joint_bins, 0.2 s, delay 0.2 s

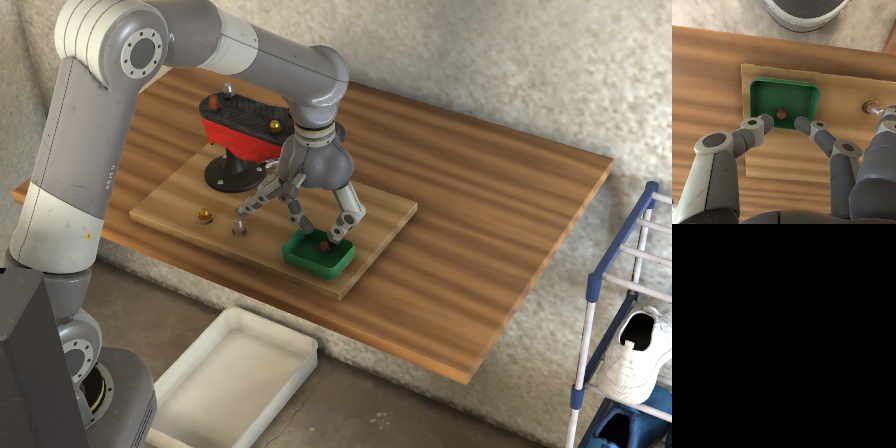R joints 33 22 3 107 -17 59 -118, 502 -259 76, 0 0 -100, 29 96 0, 27, tips 0 -26 175, 30 125 157, 0 24 178, -30 125 157. Torso joints 683. Camera -824 -575 1211, 75 17 -64, 19 -98 -3

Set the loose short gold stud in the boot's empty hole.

117 125 131 133 128 126 145 46 128 128 128 128 128 128 128 128 128 128 128 128 128
